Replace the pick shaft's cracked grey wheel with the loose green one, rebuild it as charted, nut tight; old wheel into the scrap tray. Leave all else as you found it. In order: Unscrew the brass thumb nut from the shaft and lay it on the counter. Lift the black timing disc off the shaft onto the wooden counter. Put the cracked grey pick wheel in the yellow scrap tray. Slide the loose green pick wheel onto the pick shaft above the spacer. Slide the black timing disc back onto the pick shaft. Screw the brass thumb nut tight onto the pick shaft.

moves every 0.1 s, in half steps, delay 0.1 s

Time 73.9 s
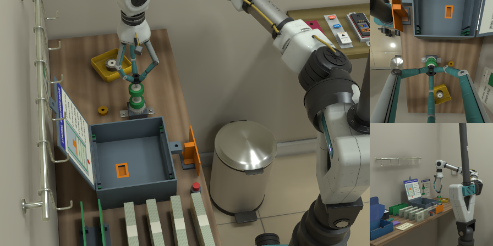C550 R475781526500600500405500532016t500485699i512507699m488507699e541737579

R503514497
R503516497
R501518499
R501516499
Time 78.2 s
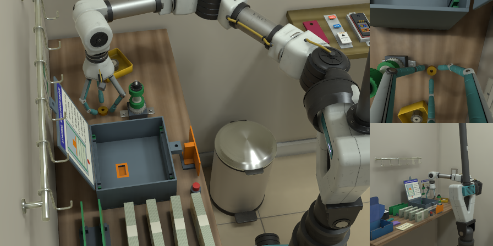C550 R450813525500600500405500530040t500474699i523514699m477513699e528747569

Rt500503500i496498500m503498500
Rt500499501i502501501m497501501
Ri500500501m500500501
Rt500504501i498498501m503499501
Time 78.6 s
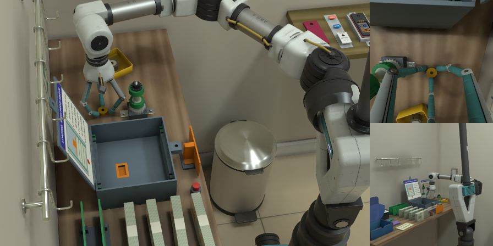C550 R450816525500600500405500530032t500477699i519511699m481511699e528748569

hold
Rt500505500i496498500m504498500
Rt500503498i495498498m505497498
Rt500507497i490495496m510494496
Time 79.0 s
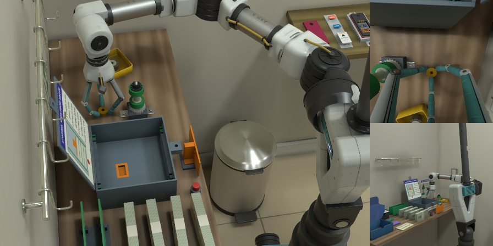C550 R450816525500600500405500530027t500481700i518510700m483510700e528748569

Rt500509497i486492495m514492495
hold
hold
R503484497500492500500
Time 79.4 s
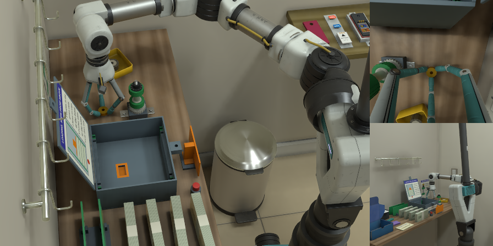C550 R450816525500600500405500530024t500482699i516509699m484509699e528748569

R503466497500484500500
R503432497500474500500
R506406497500470500500
R513382499500466500500
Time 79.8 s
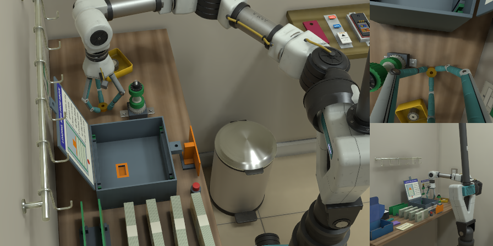C550 R450810525500600500402500520024t500482699i516509699m484509699e528746569

R524372499500464500500
R540372500500464500500
R559382500503464500500
R585408503503464500500e542472534
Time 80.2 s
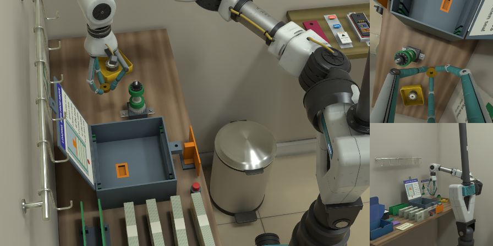C550 R454789525500600500400500499024t500482699i516509699m484509699e529738569

R602436503501464499500e552486544
R598468504499464499500e556500548
R579490503499466499500e547504538
R551506500500470497500e532510527
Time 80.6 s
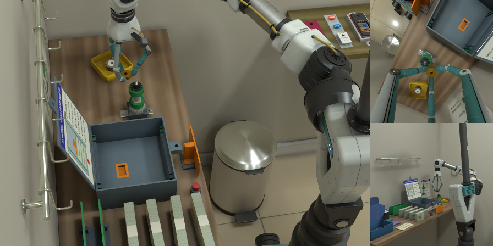C550 R470779526499600500403499478024t500482699i516508699m484509699e537735575

R531510497501474499500
R516510496
R506504497500492500500
hold
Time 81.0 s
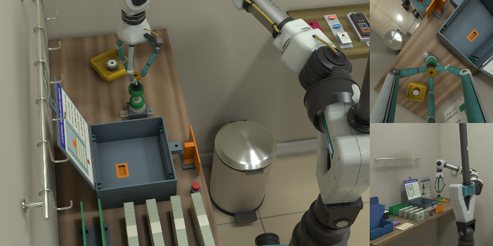C550 R475781526500600500406500465024t500482699i516508699m484509699e541736579

hold
hold
R501500499
R500506497
R500510497
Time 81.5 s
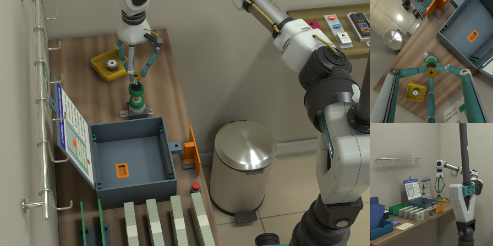C550 R475781526500600500407500464024t500482699i516508699m484509699e541736579

R503512497
R503512497
R503512497
hold
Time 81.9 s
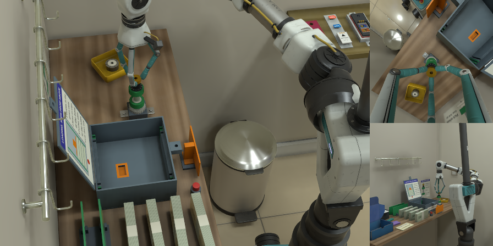C550 R475784526500600500407500464024t500482699i516508699m484509699e541737579

hold
R501500499
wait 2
R501500499500528500500
R501500499500558500500
